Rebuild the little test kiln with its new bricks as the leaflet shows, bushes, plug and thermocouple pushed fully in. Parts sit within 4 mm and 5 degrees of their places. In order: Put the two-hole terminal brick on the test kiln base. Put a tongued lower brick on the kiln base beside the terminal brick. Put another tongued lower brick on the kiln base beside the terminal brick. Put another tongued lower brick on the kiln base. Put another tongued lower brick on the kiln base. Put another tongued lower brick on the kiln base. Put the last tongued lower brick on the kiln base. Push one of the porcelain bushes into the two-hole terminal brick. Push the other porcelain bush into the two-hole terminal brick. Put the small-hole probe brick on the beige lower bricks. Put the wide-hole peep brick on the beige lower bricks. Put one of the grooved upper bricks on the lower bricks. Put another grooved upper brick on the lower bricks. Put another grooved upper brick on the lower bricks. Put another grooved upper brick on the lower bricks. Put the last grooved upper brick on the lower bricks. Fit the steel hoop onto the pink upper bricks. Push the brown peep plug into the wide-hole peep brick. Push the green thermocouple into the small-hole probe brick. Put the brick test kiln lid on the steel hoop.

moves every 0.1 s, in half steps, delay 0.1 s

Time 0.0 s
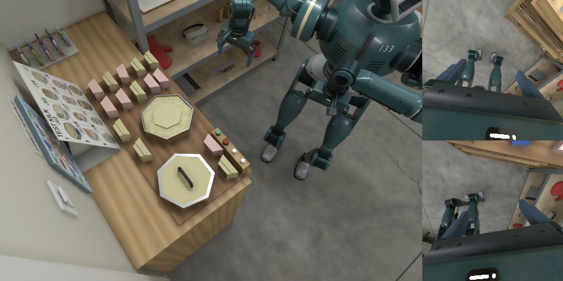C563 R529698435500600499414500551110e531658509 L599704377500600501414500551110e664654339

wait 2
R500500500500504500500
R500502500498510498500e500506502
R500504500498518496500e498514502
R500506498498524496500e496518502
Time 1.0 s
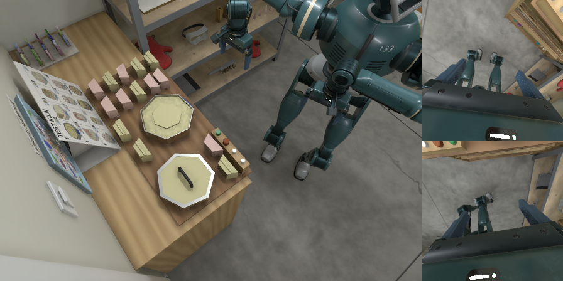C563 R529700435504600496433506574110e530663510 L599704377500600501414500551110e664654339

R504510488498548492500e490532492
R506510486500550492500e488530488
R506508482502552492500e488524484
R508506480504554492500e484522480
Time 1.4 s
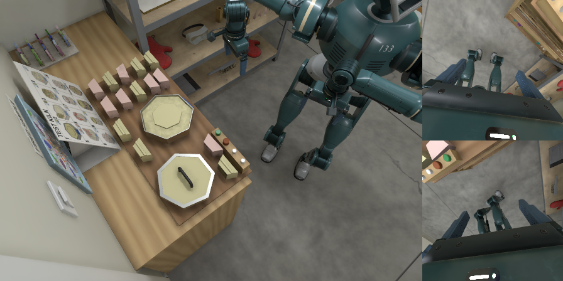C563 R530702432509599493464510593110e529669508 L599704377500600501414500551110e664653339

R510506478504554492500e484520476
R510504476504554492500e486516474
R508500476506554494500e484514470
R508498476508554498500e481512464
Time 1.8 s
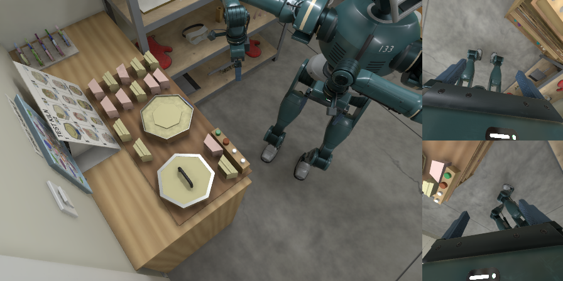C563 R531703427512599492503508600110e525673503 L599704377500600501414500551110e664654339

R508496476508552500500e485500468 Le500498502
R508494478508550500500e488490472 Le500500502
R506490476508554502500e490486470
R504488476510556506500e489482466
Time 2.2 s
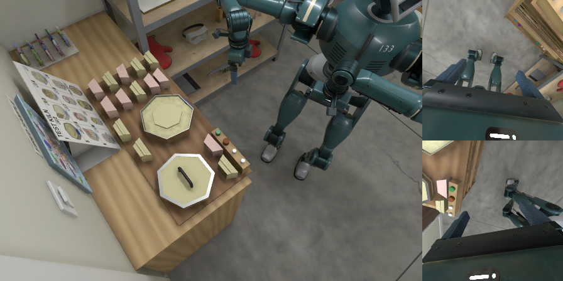C563 R533702423510599494536502593110e523674497 L599704377500600501414500551110e664653339

R502488482508548506500e494480472
R500490488506540506500e494486480
R498490490504536506500e498482482
R498492492504530506500
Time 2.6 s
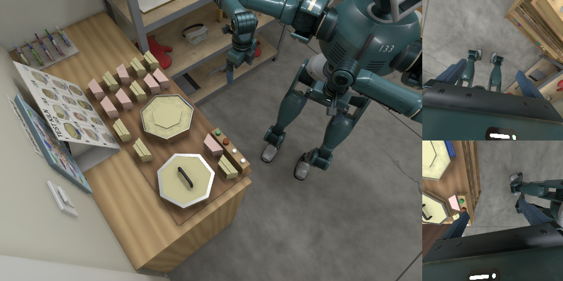C563 R533700419505600497566499575110e520671491 L599704377500600501414500551110e664653339

R498490494504524506500
R500494496502518506500
R500496498502512504500e500488494
hold
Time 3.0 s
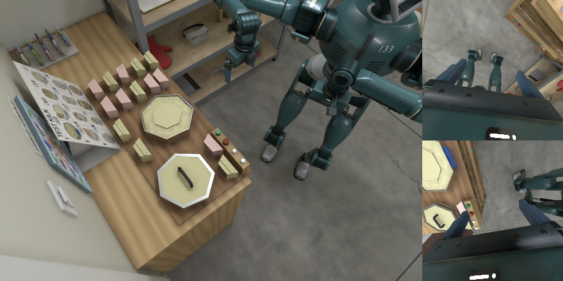C563 R533698418500600499578500563110e520668488 L599704377500600501414500551110e664653339

R500498500500502500500
hold
hold
R492500506498508500460
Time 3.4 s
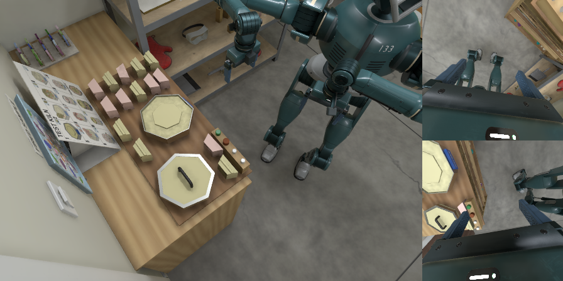C563 R533698418500600499579500562110e520667488 L599704377500600501414500551110e664653339

R480498512498518498460
R462496523496532496460
R452496531494542496460
R452496531494540498464
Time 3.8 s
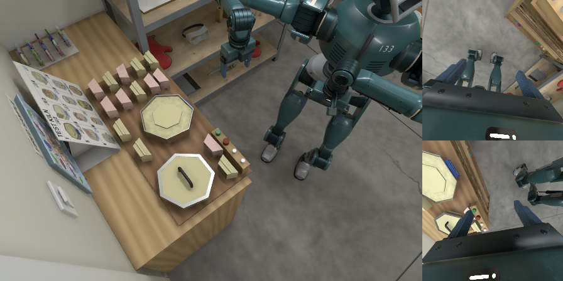C563 R527698421502600497588500547086e521669492 L599704377500600501414500551110e664653339

R458498527494534498500
R456498525494540498500
R448500531492554500500
R431500543490568500500
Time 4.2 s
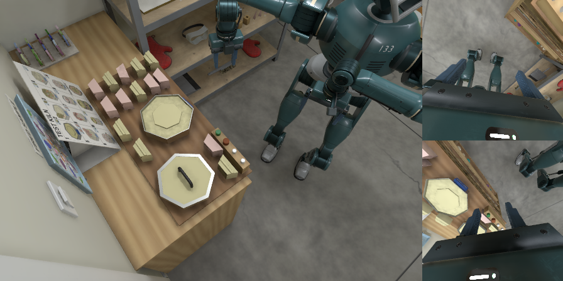C563 R518697428502600491598500519055e524672500 L599704377500600501414500551110e664653339

R415500553488580500500
R405498558486586504500
R403498560486586506500
R401498560488586508500
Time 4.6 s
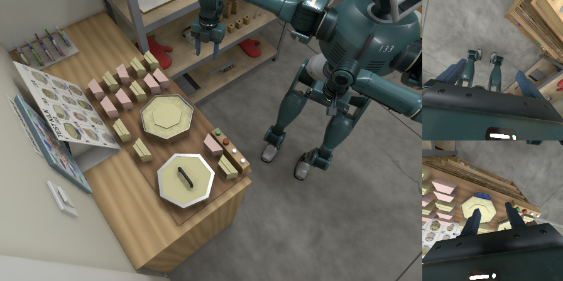C563 R500697439493598483592500461055e529676509 L599704377500600501414500551110e664653339

R403504560490584510500e514514518
R409516555492578512500e512516514
R417534553492572512500
R419556553494570512500
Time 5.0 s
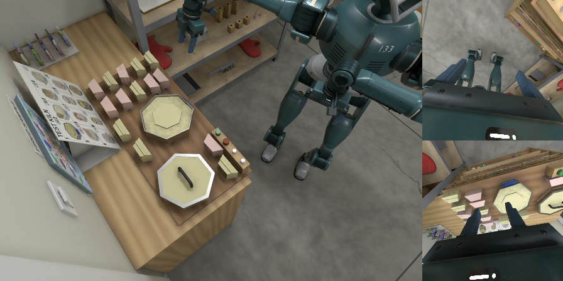C563 R480699452477596485554500416055e532679513 L599704377500600501414500551110e664653339

R417576557496574512500
R413584557498576514500
R413586559500576516500
R415588559502576516500
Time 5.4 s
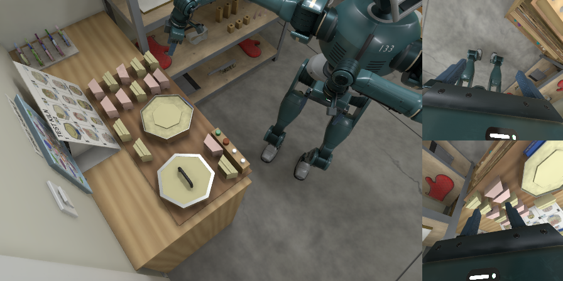C563 R462715464465594499501500400055e534680516 L599704377500600501414500551110e664653339

R417588561504576514500
R417586561504574514500
R421584559506574512500
R431574551508566510500
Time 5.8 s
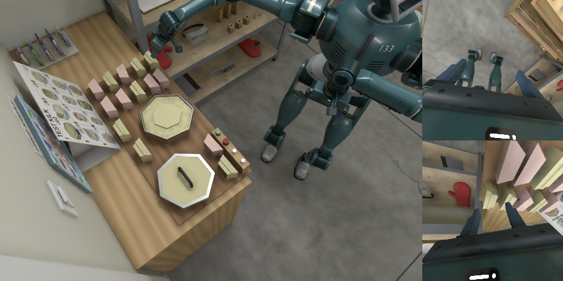C563 R443736480464590526442500418055e526676504 L599704377500600501414500551110e664653339

R445560541506554508500
R462540529504536506500
R476524516504522504500
R488512504e491500468
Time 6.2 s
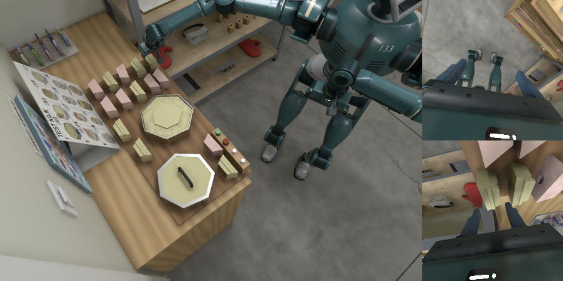C563 R434745487470587539421500438055e520677491 L599704377500600501414500551110e664653339

hold
R500500498500500502500
R500500498
hold
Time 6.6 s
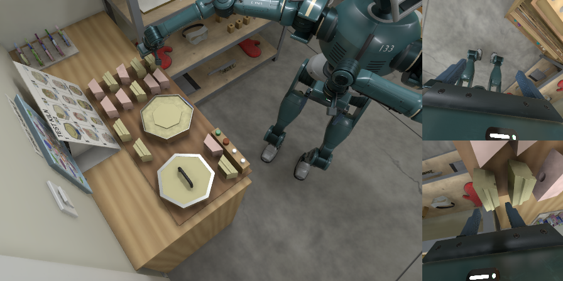C563 R434746487470587540420500440055e519677486 L599704377500600501414500551110e664653339

hold
hold
R502512500
R502524502498500498500
R502536502
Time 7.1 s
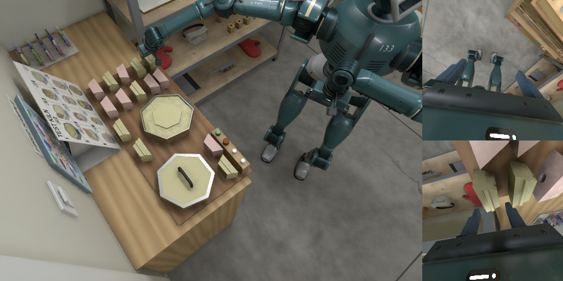C563 R434747487470587540420500440055e519678486 L599704377500600501414500551110e664653339

R500540500
R502538500
R502530500
R500516502
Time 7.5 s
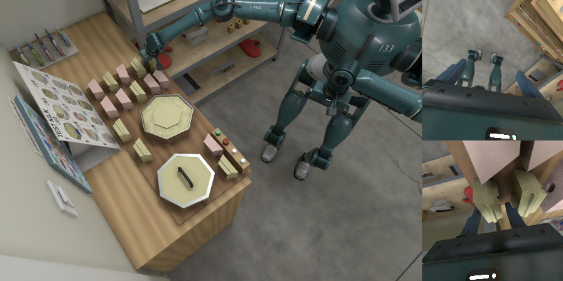C563 R434755487471587539420500440055e518681483 L599704377500600501414500551110e664653339

R500506500
hold
R500500500500500500475
hold
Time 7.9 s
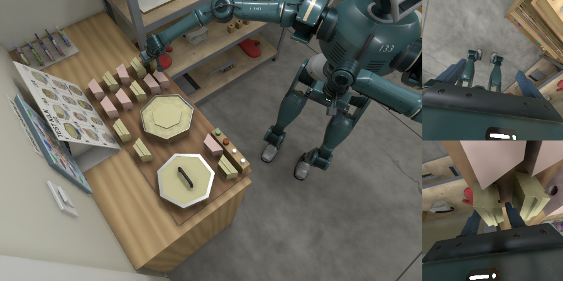C563 R434757487470587539420500440054e518682482 L599704377500600501414500551110e664653339

hold
hold
hold
hold
R500484498
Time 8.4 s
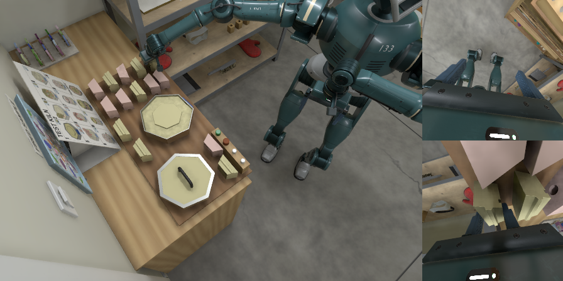C563 R434756487470587539420500440040e518682482 L599704377500600501414500551110e664653339

R500466498
R500438500
R502418498
R510424486500504500500
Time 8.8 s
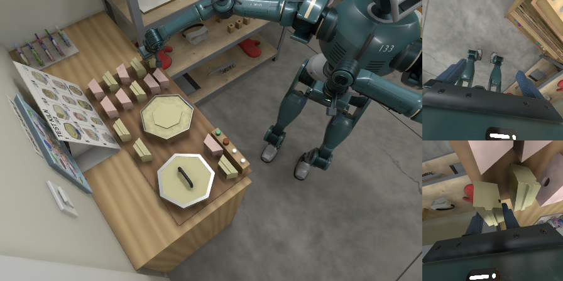C563 R434747487470587539420500440040e519679486 L599704377500600501414500551110e664653339

R519442468502510500500
R531458439502516500500
R543466419500520500500
R547476415500522500500
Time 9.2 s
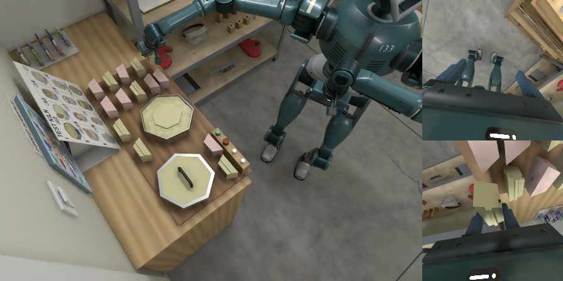C563 R439735478474587542415500447040e519675489 L599704377500600501414500551110e664653339

R549488417500524500500
R553496407500528500500e491486446
R560500395500532500500
R564498387500532500500
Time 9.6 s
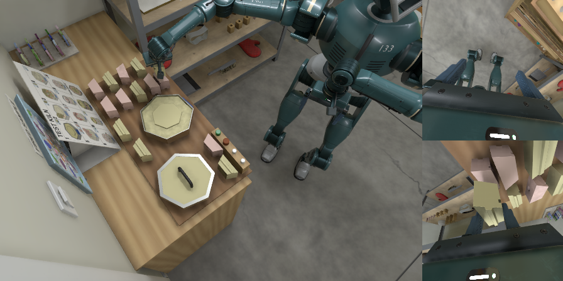C563 R449733458482587546407499464040e518673481 L599704377500600501414500551110e664653339

R566500385500532498500
R566500383500532498500
R564500385500532500500
R560500393500530500500
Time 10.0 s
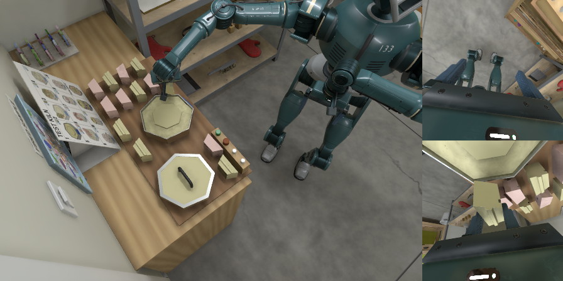C563 R463733434494587549401500487040e516672464 L599704377500600501414500551110e664653339

R556500401500528500500
R547502419500524500500
R537502433500520500500
R533504439498518500500
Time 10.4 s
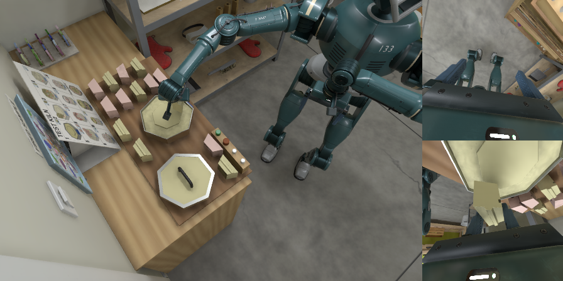C563 R474733414504587549400500507040e519674446 L599704377500600501414500551110e664653339

R533506441498516500500
R523514460
R512520480
R502516494500500500500
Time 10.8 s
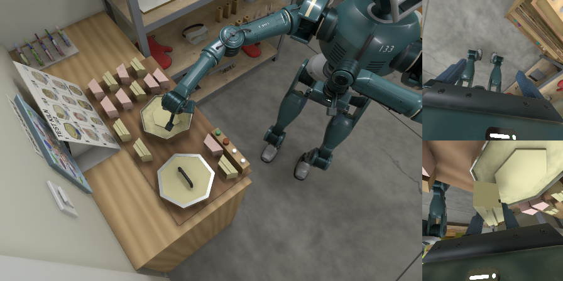C563 R480735404508587548401501516040e523677435 L599704377500600501414500551110e664653339

hold
hold
hold
hold
R500506502
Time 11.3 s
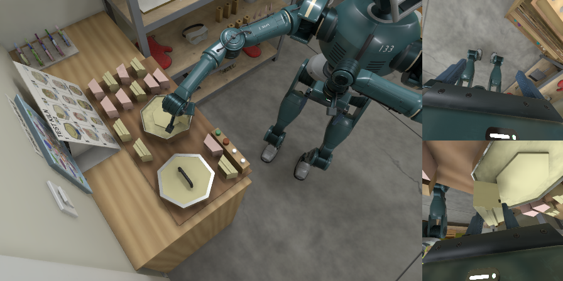C563 R480737403508587548401501516040e524678433 L599704377500600501414500551110e664653339

R502514502500502500500
R504518504
R504516504
R502512502500500502500
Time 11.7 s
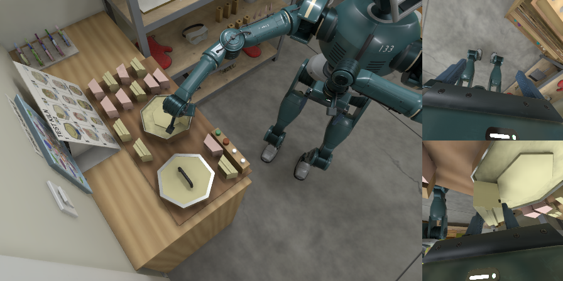C563 R480740404509587548401501517040e524679434 L599704377500600501414500551110e664653339

R500510500
R500512500
R500514500
R500512500
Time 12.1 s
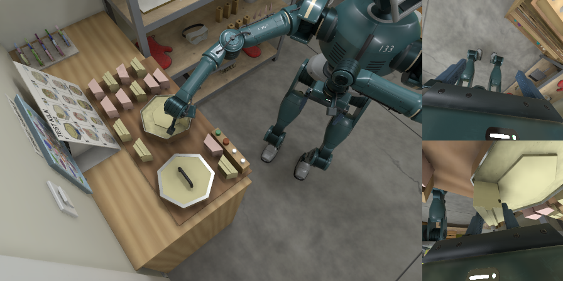C563 R481743404508587548401500517040e523680434 L599704377500600501414500551110e664653339

R500510500
hold
hold
hold
R500504500500500500510
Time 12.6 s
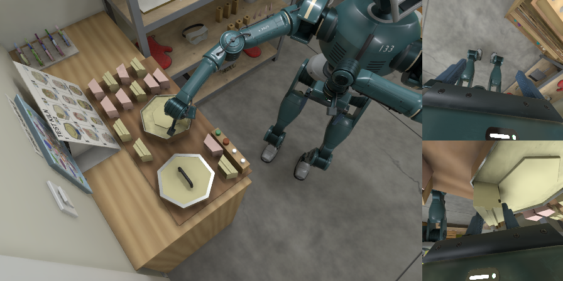C563 R480744404508587548401500517040e524681434 L599704377500600501414500551110e664653339

hold
hold
hold
R500488500
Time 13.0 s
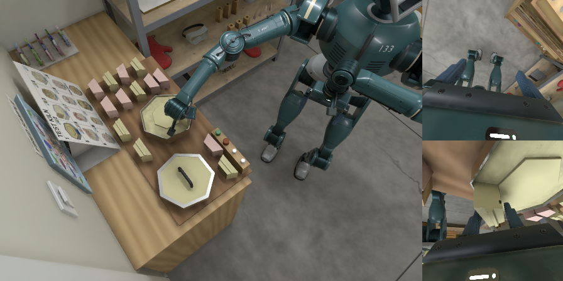C563 R481745404508587548401500517050e524681433 L599704377500600501414500551110e664653339

R500472500
R500458498
R504450496500500500503
R514454482496494500500
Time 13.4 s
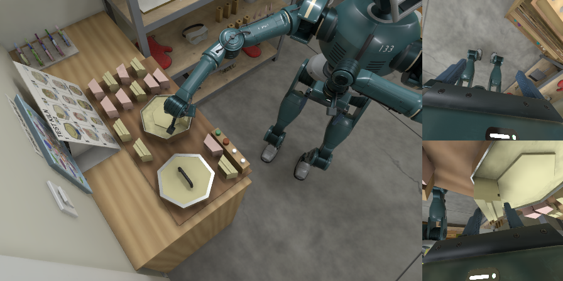C563 R481739404508587548401500517050e523679435 L599704377500600501414500551110e664653339

R527466462492486500500
R539480447488480500500
R541492441484474500500e498480506
R549498429478468498500e500480506
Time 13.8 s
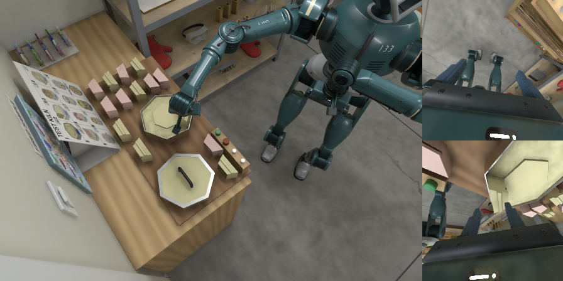C563 R486732397503590544400500508053e522674436 L599704377500600501414500551110e664653339

R567500409474460496500
R578504397472456494500
R578508397472458492500
R572520403474460490500
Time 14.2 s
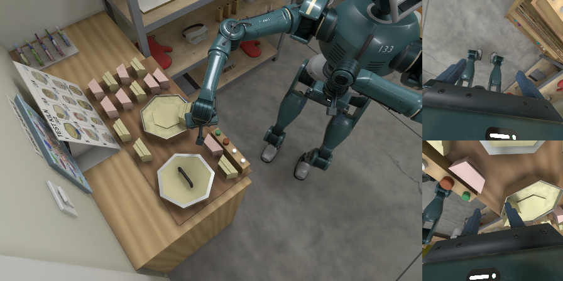C563 R499732378495596527402500480053e523671435 L599704377500600501414500551110e664653339

R572538405476462490500
R571550411478464490500
R565554417480466488500
R551546435484472490500
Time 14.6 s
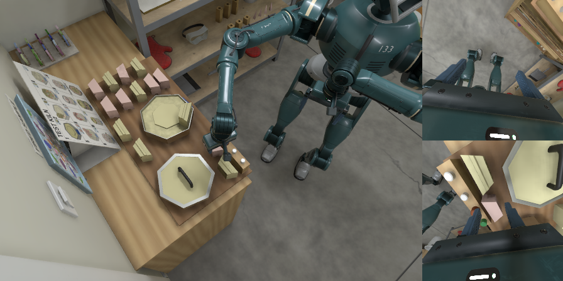C563 R514739358496600508412500453053e527675427 L599704377500600501414500551110e664653339

R533534457490482492500
R518520480
R506510492498498498500
R500502498
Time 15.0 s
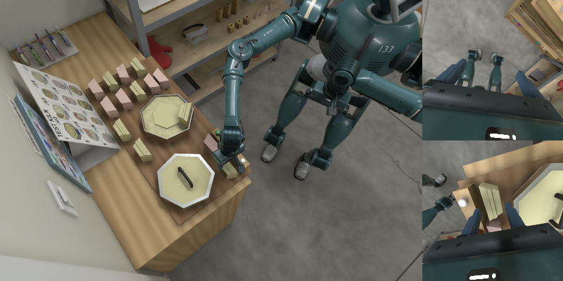C563 R522746348501600500420501441053e531680421 L599704377500600501414500551110e664653339

hold
hold
hold
R498510500
R498522498
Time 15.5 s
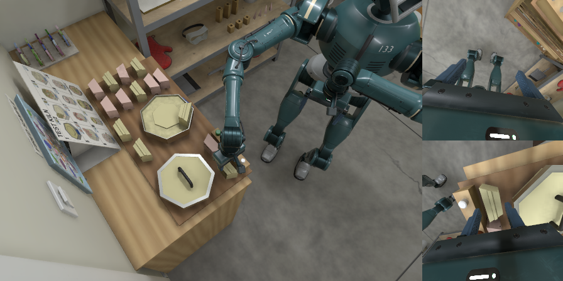C563 R522747348501600500420501440053e531680421 L599704377500600501414500551110e664653339

R500534498
R502538498
R500534500
R500528502
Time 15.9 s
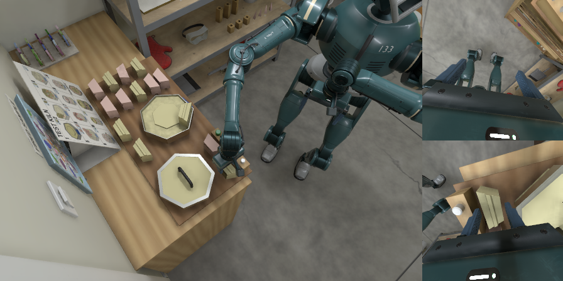C563 R522754347501600500420501441053e532683420 L599704377500600501414500551110e664653339

R500516500
hold
hold
R500500500498500500477
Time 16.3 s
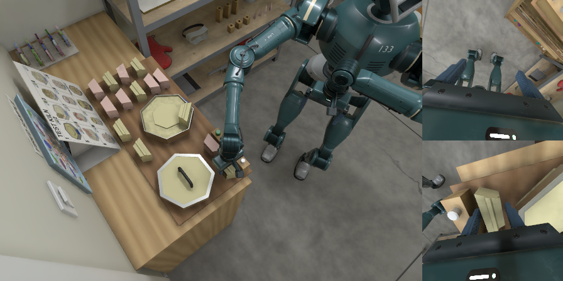C563 R522756347501600500420501441053e532685420 L599704377500600501414500551110e664653339

hold
hold
hold
hold
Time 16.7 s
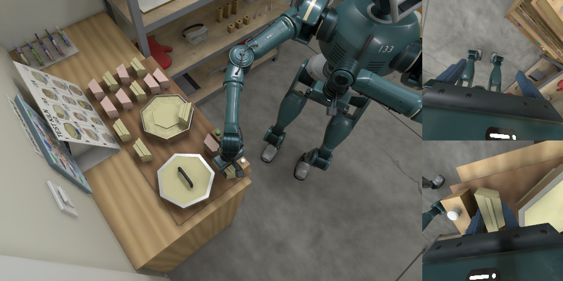C563 R522756347501600499420500441040e532685420 L599704377500600501414500551110e664653339

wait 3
R500482500
R500462500
R498432500
R496414504
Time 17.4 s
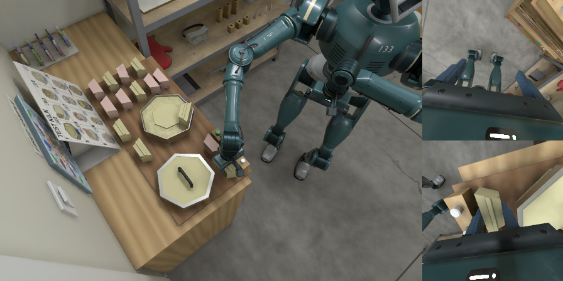C563 R522753347501600499420500440040e531683421 L599704377500600501414500551110e664653339

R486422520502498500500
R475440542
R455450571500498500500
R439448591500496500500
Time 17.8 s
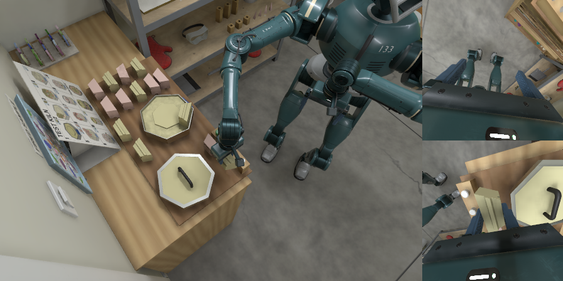C563 R519737352501600499420500440040e527676426 L599704377500600501414500551110e664653339

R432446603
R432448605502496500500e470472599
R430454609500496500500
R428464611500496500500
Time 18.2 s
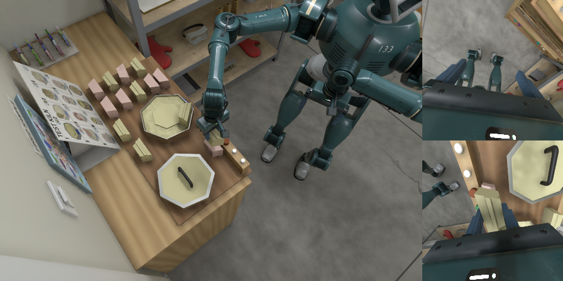C563 R506726372500600499422499438040e519670447 L599704377500600501414500551110e664654339

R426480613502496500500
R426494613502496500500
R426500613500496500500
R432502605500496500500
